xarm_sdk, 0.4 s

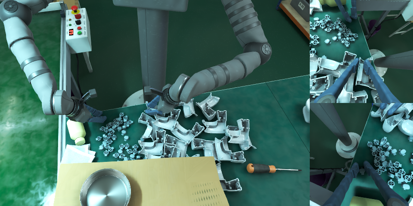R 497 -148 18, -37 34 -87, 67 74 0, 17. L 444 60 50, -17 -51 -85, -99 9 14, 15. Camera 980 165 872, -57 -9 -82, -16 99 0
right.set_servo_cartesian([496.6, -148.0, 18.0, -179.9, -29.9, 137.5])
right.set_gripper_position(116)
left.set_servo_cartesian([443.8, 59.9, 49.6, 170.6, -30.8, -90.2])
left.set_gripper_position(100)

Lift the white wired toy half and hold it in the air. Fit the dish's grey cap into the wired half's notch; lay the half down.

right.set_servo_cartesian([495.7, -148.0, 40.9, -179.8, -30.0, 137.5])
right.set_gripper_position(95)
left.set_servo_cartesian([443.8, 59.9, 68.7, 170.6, -30.9, -90.1])
left.set_gripper_position(0)
